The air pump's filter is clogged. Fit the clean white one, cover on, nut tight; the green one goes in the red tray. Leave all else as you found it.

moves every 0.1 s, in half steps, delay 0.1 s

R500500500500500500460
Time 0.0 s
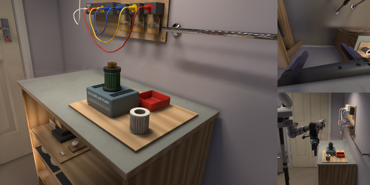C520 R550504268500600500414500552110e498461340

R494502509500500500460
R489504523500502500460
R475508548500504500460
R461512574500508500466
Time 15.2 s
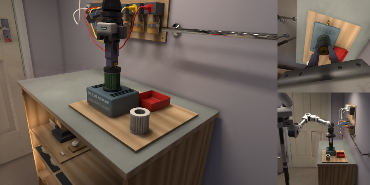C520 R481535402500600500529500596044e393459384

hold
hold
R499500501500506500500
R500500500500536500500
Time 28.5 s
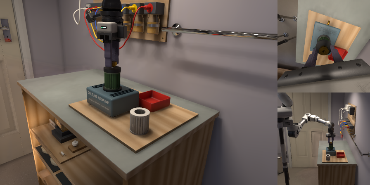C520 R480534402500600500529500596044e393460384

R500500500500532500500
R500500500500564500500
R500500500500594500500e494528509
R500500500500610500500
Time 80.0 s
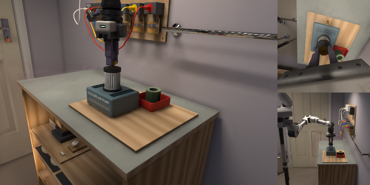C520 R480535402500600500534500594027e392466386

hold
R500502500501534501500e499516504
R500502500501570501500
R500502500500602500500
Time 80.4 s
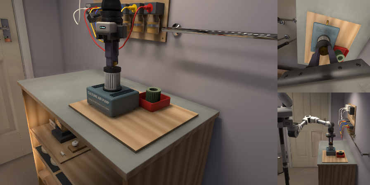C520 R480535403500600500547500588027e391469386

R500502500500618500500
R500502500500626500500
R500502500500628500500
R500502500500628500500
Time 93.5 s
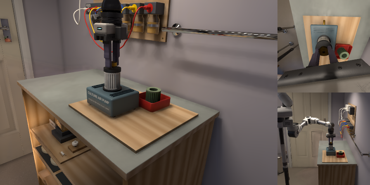C520 R480535403500600500567500574027e391471387

R500500500500626500500
R500500500500628500500
R500500500500628500500e500530506
R500500500500628500500
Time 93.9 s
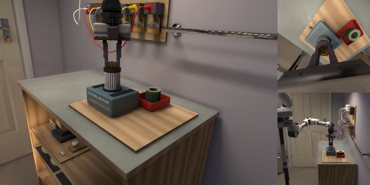C520 R480535403500600500600500496027e391476388

R499500499500628500500
R499500499500628500500
R499500499500628500500
R499500499500628500500
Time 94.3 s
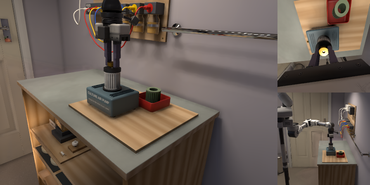C520 R480536403500600500560500420027e391480388

R499500499500628500500
R497500500500628500500
R497500500500628500500
R499500501500628500500e503520503
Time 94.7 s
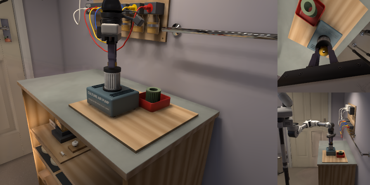C520 R480536402500600500476500403027e391483389

R499500501500628500500
R499500501500628500500
R499500501500628500500
R499500501500628500500
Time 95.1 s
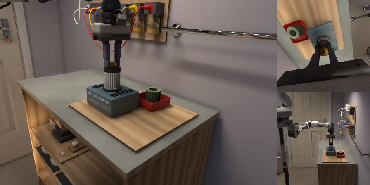C520 R480536402500600500410500457027e391486389

R499500501500628500500
R499500501500628500500
R499500501500628500500
R500500503500624500500e501516501
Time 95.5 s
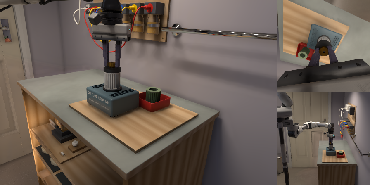C520 R480536402500600500410500543027e391487389

R500500503500612500500
R501500501500594500517
R501500501500558500500
hold
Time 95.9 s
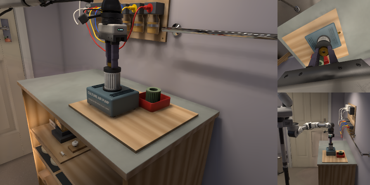C520 R480536402500600500454500589027e391489389

hold
hold
hold
R500500500500494500500
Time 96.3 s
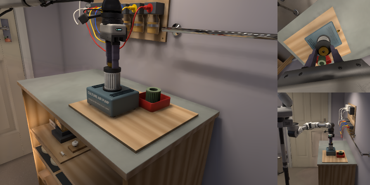C520 R480536403500600500455500589044e392489390

R500500500500466500500
R500500500500432500500
R500500500500400500500
R497500500500382500500
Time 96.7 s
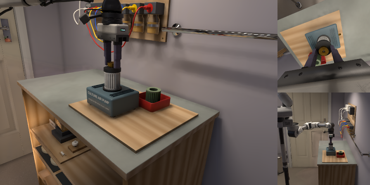C520 R480536403500600500423500564044e392488389

R499498501500374500500
R500500500501372499500e499492499
R501500499501372499500
R499500499500372500500
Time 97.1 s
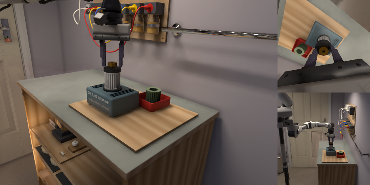C520 R480536403500600501402500482044e391486389

R500498500499372499500
R500500500500372500500e500496500
R500500500500372500500
R500500500500372500500
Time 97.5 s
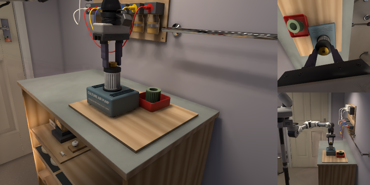C520 R480535403500600500452500412044e391484389

R500500500500372500500
R500500500500372500500
R500500500501372499500
R500500500501372499500
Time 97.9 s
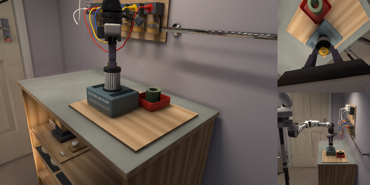C520 R480536403500600500538500408044e391481389

R500500500500372500500
R500500500499374499500
R500500500500374500500
R500500500500372500500e500484497
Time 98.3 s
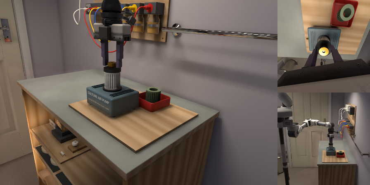C520 R480536403500600500596500470044e391477388

R501500499500372500500
R500500500500372500500
R500500500500372500500
R500500500500374500500
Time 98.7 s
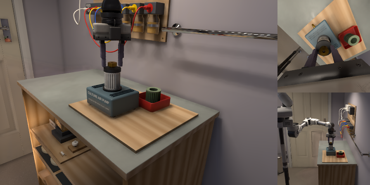C520 R480536403500600500583500556044e391473387

R500500500500386500500e503484497
R500500500500406500460
R500500500500444500460
R500500500500478500460
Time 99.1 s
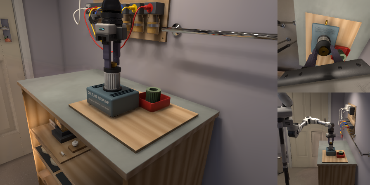C520 R480536403500600500533500594044e391470387

R500500500
R500500500500500500467
hold
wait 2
R500500500500534500500
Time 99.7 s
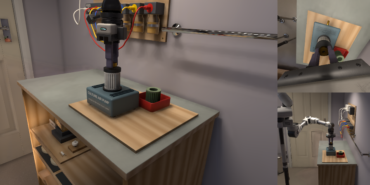C520 R480536403500600500531500595027e391470387

R500500500500572500500
R500500500500604500500
R500500500500618500500
R500500500500626500500
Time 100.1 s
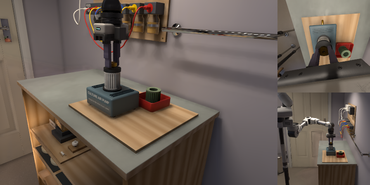C520 R480536403500600500574500567027e391473387

R500500500500628500500e500528506
R500500500500628500500
R500500500500628500500
R500500500500628500500
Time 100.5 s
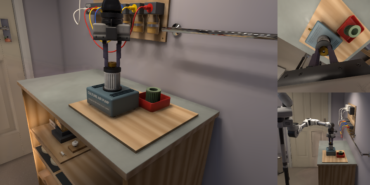C520 R480536403500600500599500485027e391478388

R500500500500628500500
R500500500500628500500
R500500500500628500500
R500500500500628500500e500522503
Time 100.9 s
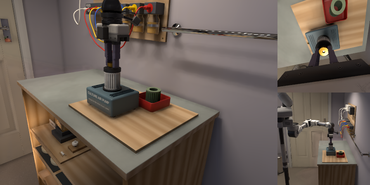C520 R480536403500600500551500414027e391481389

R500500500500628500500
R499500501500628500500
R499500501500628500500
R499500501500628500500
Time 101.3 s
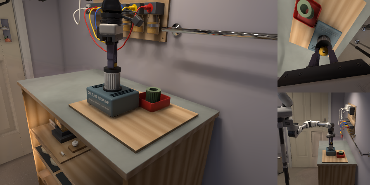C520 R480536402500600500465500406027e391484389

R500500500500628500500
R500500500500628500500
R499500501500628500500
R499500501500628500500e501518501
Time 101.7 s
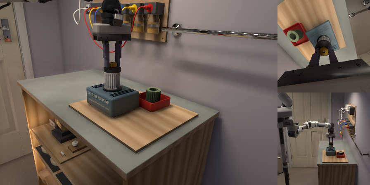C520 R480536402500600500405500468027e391486389

R499500501500628500500
R500500500500628500500
R500500500500624500500
R500500500500612500500
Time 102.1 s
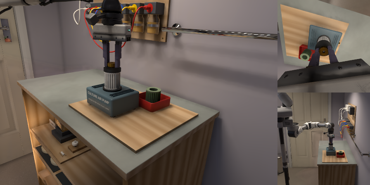C520 R480536402500600500415500553027e391488389

R500500500500594500517
R500500500500558500500
hold
R500500500500504500500
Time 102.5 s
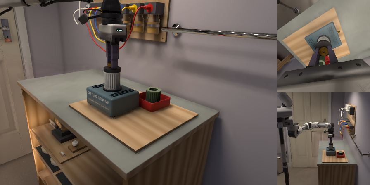C520 R480536403500600500455500589034e391489389

hold
hold
R500500500500494500500
R500500500500468500500
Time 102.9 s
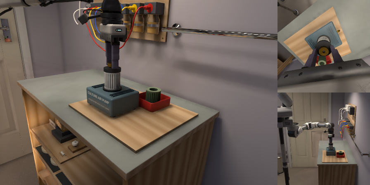C520 R480536402500600500454500589044e391489389

R500500500500436500500
R500500500500406500500e500498500
R500500500500390500500
R500500500500384500500
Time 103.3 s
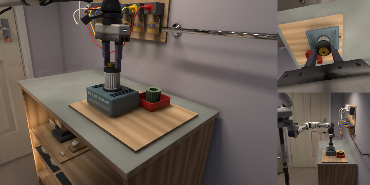C520 R480536402500600500413500550044e391488389

R500500500500382500500
R500500500500380500500
R500500500500380500500
R500500500500380500500e500498500
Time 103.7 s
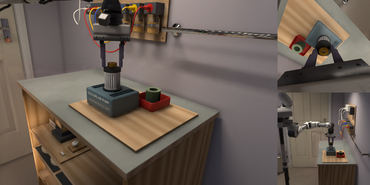C520 R480536402500600500405500470044e391486389

R500500500501382499500
R500500500501382499500
R499500501500380500500
R500500500499380499500
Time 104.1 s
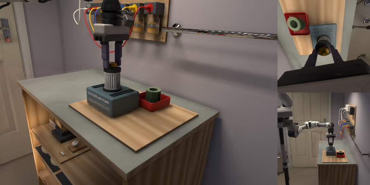C520 R480536403500600500457500410044e391484389

R500500500500380500500
R500500500500382500500
R500500500500382500500
R500500500500382500500
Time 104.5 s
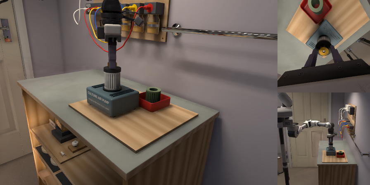C520 R480536403500600500537500407044e391481389

R500500500500380500500e499490499
R500500500501380499500
R500500500501380499500
R500500500500382500500
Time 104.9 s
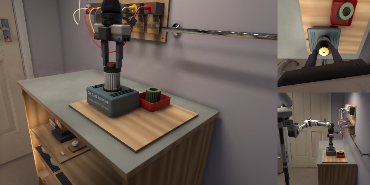C520 R480536403500600500594500465044e390478388

R500500500500384500500
R500500500500394500500
R500498500500412500460
R500500500500448500460
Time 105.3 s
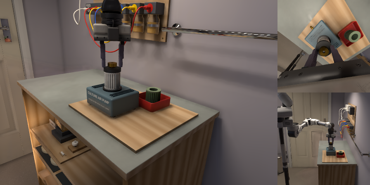C520 R480536403500600500593500536044e391474388

R501500499500480500460
R501500499500496500464
R500500500
hold
hold
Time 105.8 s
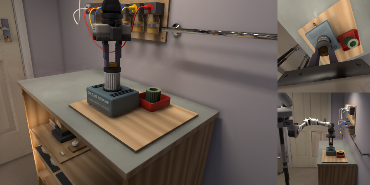C520 R480536403500600500589500545027e391474387

hold
R500500500500532500500
R500500500500566500500e497518503
R500500500500594500500
R500500500500606500500
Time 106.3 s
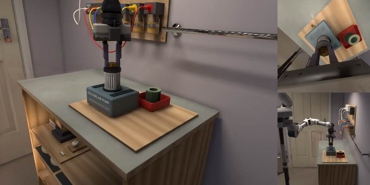C520 R480536403500600500598500518027e391477388

R500500500500614500500
R500500500500616500500
R499500499500616500500
R499500499500616500500e503520503
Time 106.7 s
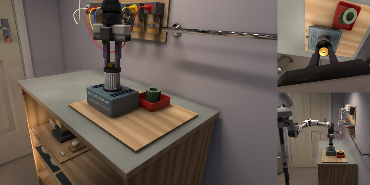C520 R480536403500600500582500443027e391479388

R499500499500616500500
R500500500500618500500
R500500500501618501500
R499500501501616501500
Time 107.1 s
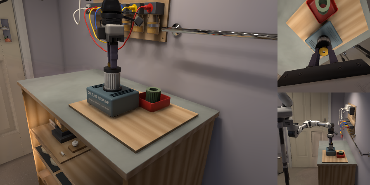C520 R480536403500600500515500401027e391483389

R499500501501616501500
R499500501501616501500e499516501
R499500501501616501500
R499500501501616501500
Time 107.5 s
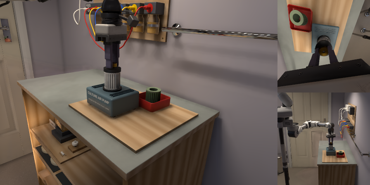C520 R480536402500600500440500420027e391486389

R499500501501616501500
R499500501501614501500
R499500501500604500500
R499500501500588500500
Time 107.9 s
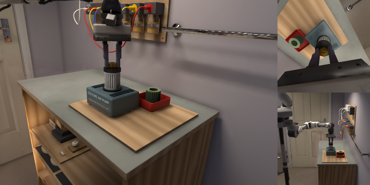C520 R480536402500600500401500486027e391487389

R499500501500556500500
R500500500
hold
hold
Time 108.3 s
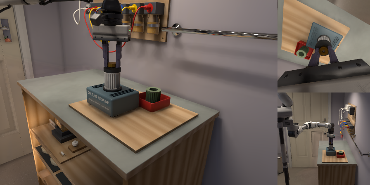C520 R480536403500600500401500517028e391487389

R499500499500504500522
hold
hold
hold
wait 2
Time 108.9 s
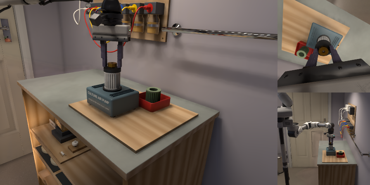C520 R480536403500600500402500518050e391487389

R501492499500500500540
R501478499500500500540
R499452499500500500540
R496424496500500500532e500446494
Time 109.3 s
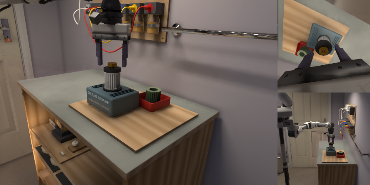C520 R480533402500600500402500518086e391485389

R487410479e489426486
R473412454e473432479
R461428434
R454444424
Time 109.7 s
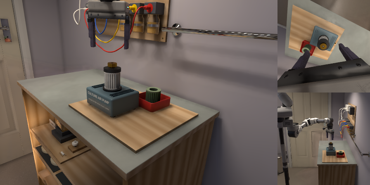C520 R477516396500600500402500518110e387472385

R457462430
R467476448
R481486471
hold
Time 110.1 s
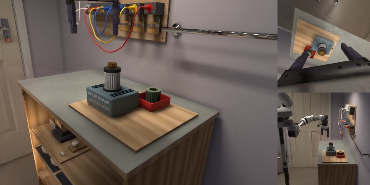C520 R469509384500600500402500518110e380470382

hold
hold
hold
hold
